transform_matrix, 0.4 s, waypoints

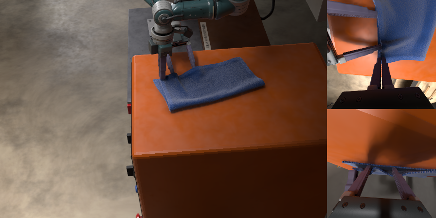R 368 196 1236, 43 70 -56, -85 52 0, 64. L 434 158 1254, 8 -1 -100, 50 87 4, 2. Camera 1144 866 2166, -48 -48 -73, -67 74 -5
right matrix: -0.292 -0.852 0.434 0.368 -0.481 0.523 0.704 0.196 -0.827 -0.004 -0.563 1.236; gripper: 0.064
left matrix: -0.862 0.499 0.084 0.434 0.500 0.866 -0.008 0.158 -0.077 0.035 -0.996 1.254; gripper: 0.002

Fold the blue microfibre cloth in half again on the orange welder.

right matrix: -0.298 -0.851 0.431 0.367 -0.487 0.525 0.698 0.195 -0.821 -0.002 -0.571 1.233
left matrix: -0.862 0.499 0.086 0.433 0.501 0.866 -0.009 0.156 -0.079 0.035 -0.996 1.254; gripper: 0.040
